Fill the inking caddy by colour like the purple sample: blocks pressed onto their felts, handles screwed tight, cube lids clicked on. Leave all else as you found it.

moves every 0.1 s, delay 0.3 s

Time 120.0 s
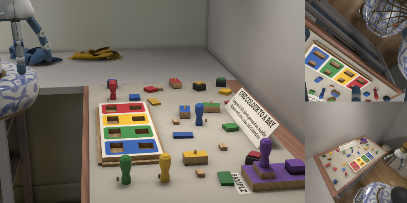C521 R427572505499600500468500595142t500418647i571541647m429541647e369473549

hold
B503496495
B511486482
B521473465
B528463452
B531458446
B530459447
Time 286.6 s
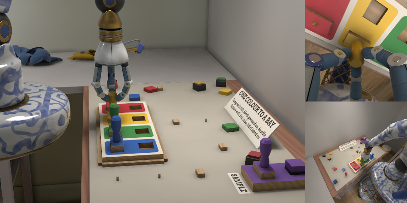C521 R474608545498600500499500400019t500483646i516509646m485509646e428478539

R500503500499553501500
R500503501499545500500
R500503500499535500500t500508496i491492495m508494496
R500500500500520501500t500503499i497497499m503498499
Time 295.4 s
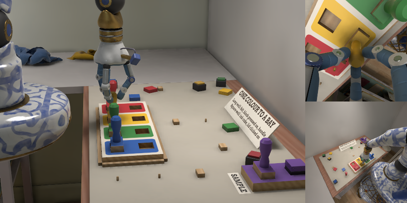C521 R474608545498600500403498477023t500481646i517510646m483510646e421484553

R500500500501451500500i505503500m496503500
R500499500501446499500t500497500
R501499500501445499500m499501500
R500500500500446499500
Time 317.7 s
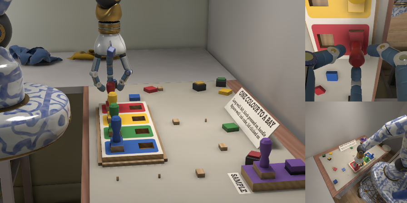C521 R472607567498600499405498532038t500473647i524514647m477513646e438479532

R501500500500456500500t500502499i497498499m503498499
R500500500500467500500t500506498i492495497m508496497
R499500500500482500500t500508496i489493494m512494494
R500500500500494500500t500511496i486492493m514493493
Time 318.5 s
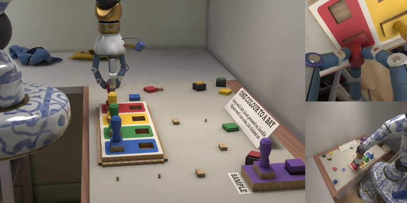C521 R472607567498600499423498436019t500483646i515509646m484509646e442480527

R500504499500512500500e505502499
R501503499500525500500
R500503499500540500500
R500503499500550500500
R500503499500555500500
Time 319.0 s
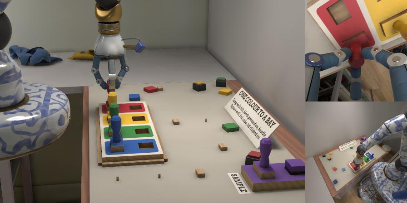C521 R472608567498600499419498442019t500483646i515509646m484509646e443480527

R499503499500556500500
R499503499500556500500
R499503500500556500500
R500503500500556500500
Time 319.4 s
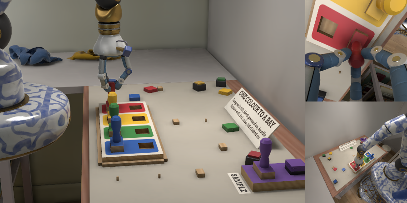C521 R472608567498600500400498504019t500483646i515509646m484509646e441480529

R500503500500556500500e492500512
R499503500500555500500
R499503500500556500500
R500503500500556501500
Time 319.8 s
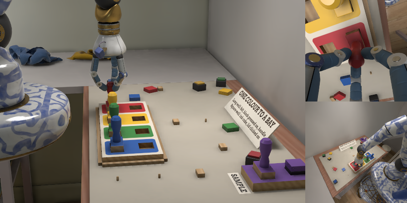C521 R472608567498600499435499576019t500483646i515509646m484509646e438479532

R500503501500555501500
R500503501500556500500
R500503501500556500500
R500503501500556500500e491503513
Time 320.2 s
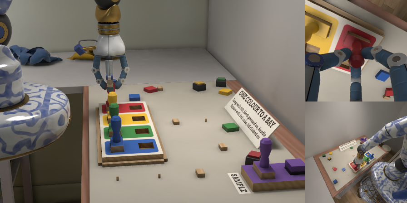C521 R471608567498600499509501600019t500483646i515509646m484509646e435479536

R500503501500556500500
R500503501500556500500
R500503501500556501500
R500503501500556501500i487494494
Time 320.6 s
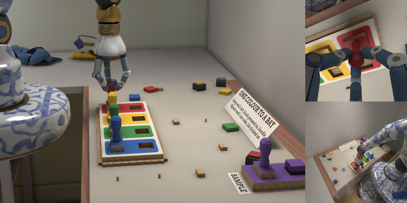C521 R472608567498600500578502562019t500483646i515509646m484509646e432480540

R501503500500556500500
R501503500499555500500e489505515
R500503500499555501500
R500503501500556501500
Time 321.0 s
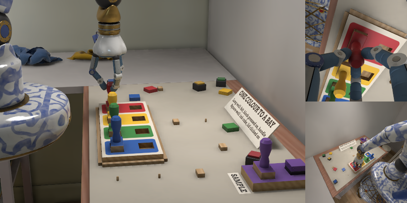C521 R472608567498600500599502486019t500483646i515509646m484509646e428481544

R501503500500556500500
R501503500499556500500
R500503500499556501500e487509519
R500503499499556501500
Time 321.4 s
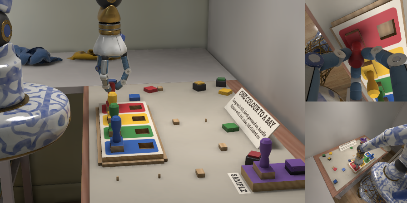C521 R472608567498600500559501419019t500483646i515509646m484509646e424482549

R500503499499555500500
R500503499499556500500
R500503499499554501500e485515522
R499503500500546501500
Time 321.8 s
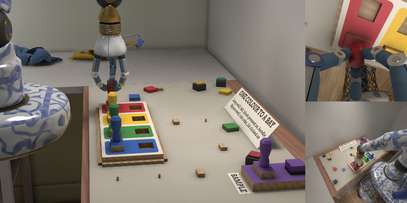C521 R472608567498600500482499402019t500483646i515509646m484509646e419485556

R499502500500534500500t500507497i490495496m510495496
R499500499500519500500t500502499i496498499m503498499
R500498500t500499500i501500500m499500500
Rt500499500i501501500
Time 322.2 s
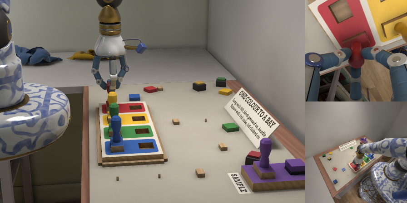C521 R473608566498600500419499441019t500483646i515509646m484509646e413490563

R500499500500499500500t500498500i501501500m499501500
R499500500500488500500t500498500i502501500m498501500
R500500500500475500500t500494500i505503500m495503500
R500500500500461500500t500493500i506503500m495504500e509493491
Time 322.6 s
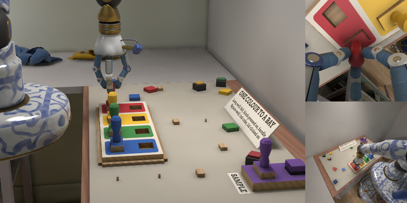C521 R473608566499600500411499455022t500482646i516510646m482509646e412491564

R500500500500451500500
R500500500501446499500
R500499500501446500500i502501500
R500499500501445500500
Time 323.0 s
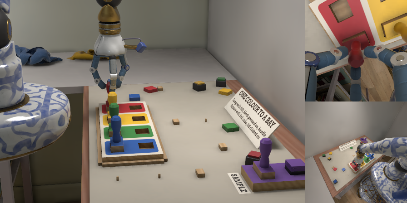C521 R472608566498600499431498428032t500476646i520512646m478512646e414489561

R500500501501445499500
R500500500501446499500t500499500
R500500500500446500500
R500500500500446500500
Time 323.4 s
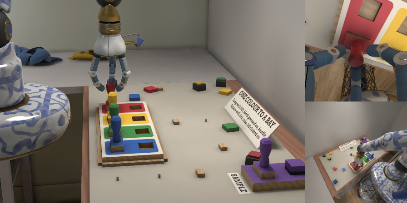C521 R472608567498600499504500400038t500474646i523514646m476514646e420484554

R500499500501445500500e508496490
R500499499501445499500
R499500500500446499500
R499500500500446500500
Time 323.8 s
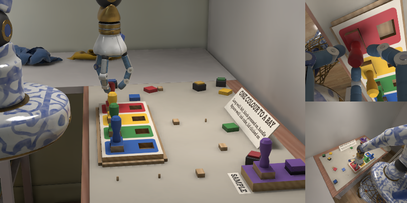C521 R472608567498600499575501433039t500473646i524514647m476514646e425482548

R500500500500445500500
R500500500500446500500
R500500500500446500500
R500500499500445500500
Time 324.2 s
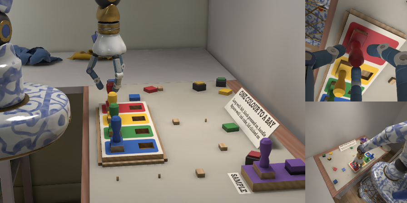C521 R472608567498600499600502508039t500473646i524514647m476514646e428480544

R500499499500445500500
R500499499500446500500
R500500500500446500500
R500500500500446500500
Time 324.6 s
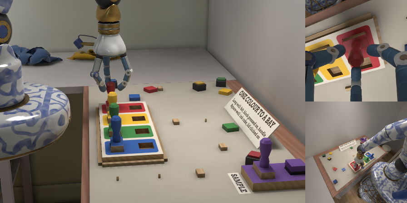C521 R472608567498600499563502578039t500473646i524514647m476514646e431479540

R500500500500446500500
R500500499500445500500
R501500499500445500500e505500494
R501500500500445500500
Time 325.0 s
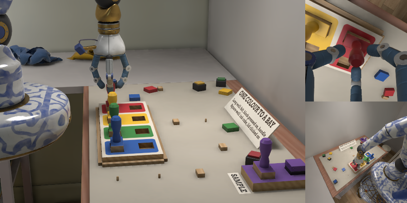C521 R471608567498600499488500599039t500473646i524514647m476514646e435479536

R500500500500445500500
R500500500500445500500
R500499500500446500500t500502500i498499500m502499500
R501499500500446500500t500507500i493496500m507496500
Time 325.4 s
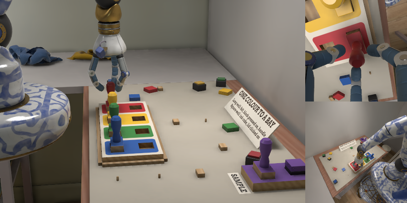C521 R472608567498600499420499560039t500473646i524514647m476514646e437479533

R501500500500448500500t500511500i490494500m510494500
R500500500500455500500t500511500i490494500m509495500
R500500500500466500500t500502499i496497498m504498498
R500500499500482500500t500504497i492495495m508496495
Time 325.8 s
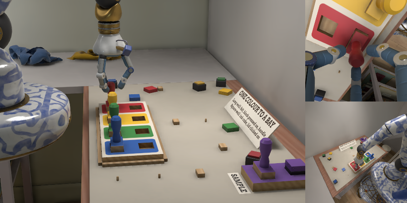C521 R472607567498600499401498483034t500475646i522513647m478513647e441479529

R500500500500494500500t500508495i488493492m513493492
R500500500
hold
hold
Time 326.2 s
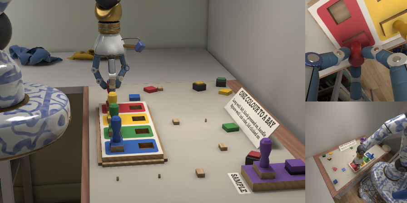C521 R472607567498600500422498438021t500481646i516509646m484509646e443480527

R500502499
R500504499500502500500
R500503500500512500500
R500503499500525500500
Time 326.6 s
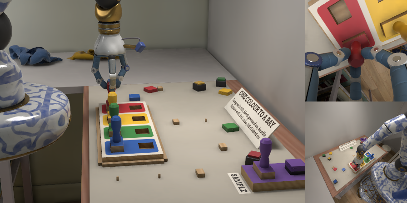C521 R472608567498600500422498437019t500482645i515508646m484508645e443480527

R500502499500539500500
R500502499500550500500
R500502499500555500500
R499502499500556500500
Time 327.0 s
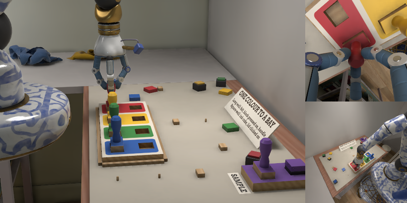C521 R472608567499600500412499452019t500482645i515508645m484508645e443480528

R499502499500555500500
R499502500500555500500e492500511
R499502500500555501500
R499502500500555501500
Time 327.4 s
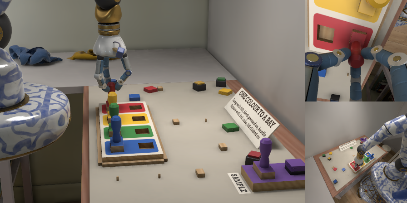C521 R472608567498600500403499526019t500482645i515508645m484508645e440479531

R499502500500556500500
R499502500500556500500
R499502500500556500500e492502512
R499502501500556501500
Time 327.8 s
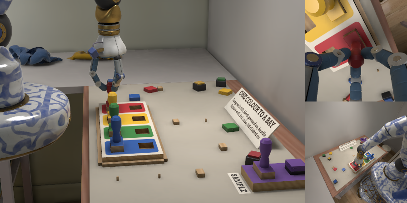C521 R471608567498600500451499587019t500483645i515508645m484508645e437479534

R499502501500555501500
R500502501500555500500
R500502501500555500500
R500502501500556500500e491503513
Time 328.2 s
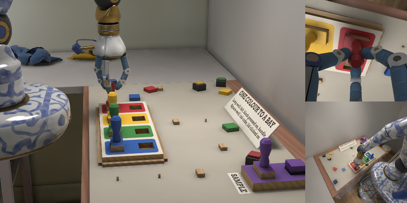C521 R471608567498600500530501595019t500482645i515508645m484508645e433479538

R500502501500556501500
R500502501500556501500
R501502501500556500500
R501502501500555500500
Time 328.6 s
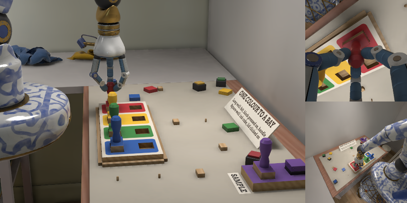C521 R472609567498600499589502545019t500482645i515508645m484508645e430480542

R501502501500555500500e489506515
R501502500499555501500
R500502500499556501500
R501502500500556500500
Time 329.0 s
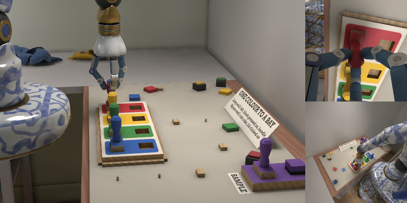C521 R472609567498600500594502466019t500482645i515508645m484508645e427481547

R501502500500555500500
R501502500499556500500i489495496m512495495
R500502500499555500500e486511519
R500502499499555500500
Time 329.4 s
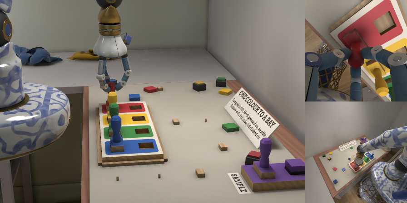C521 R472609567498600500541501409019t500482645i515508645m484508645e422483552

R500503499499556501500
R500503499500554501500
R500502500500545500500
R500502499499535500500t500506498i491496496m509496496
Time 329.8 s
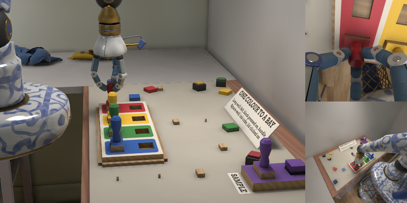C521 R472609567498600499463499407019t500483645i515508646m484509645e417487559

R500500500499519500500t500502499i497499499m503498499
R500498500500507500500t500499500i501500500m499500500
Rt500499500i501501500m499501500
R500499500500499500500t500498500i501501500m499501500
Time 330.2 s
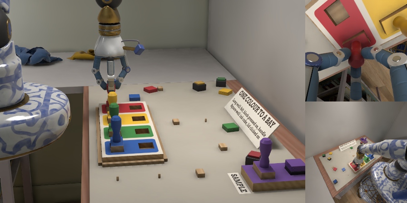C521 R473609566498600500414498450019t500483645i515508646m484509646e413491565

R500499501500488500500t500498500i502501500m498501500
R500499500500475500500t500495500i505503500m495503500e504495494
R500500500501462500500t500495501i505503500m495503500
R500500500501452500500t500495501
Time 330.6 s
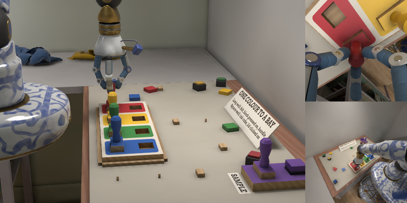C521 R473608566499600499411498455023t500481645i517510646m482510646e412491565

R500500500501448500500i503502501m498502501
R500500500501447499500t500498501
R500499501501446499500m499501500
R500499500500446499500t500499500
